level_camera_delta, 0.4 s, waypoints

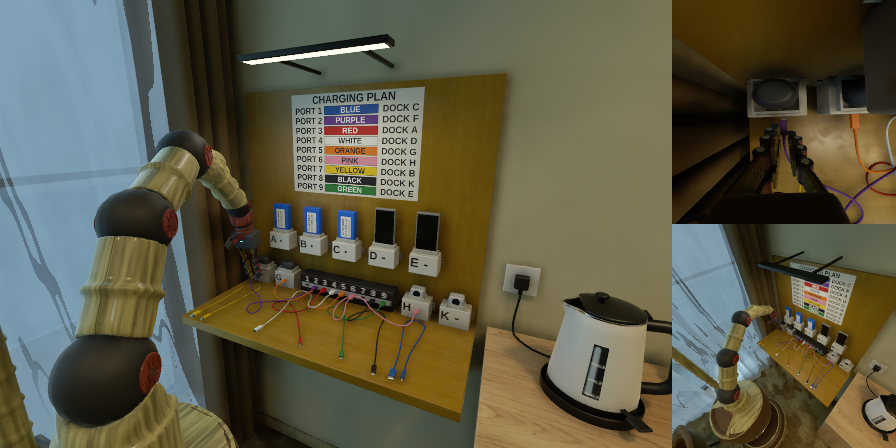R -307 500 1147, 10 98 19, 89 0 -45, 11. Base. Camera 552, 0 26 97, 100 0 0

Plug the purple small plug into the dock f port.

R496500493501500500489 B500499500
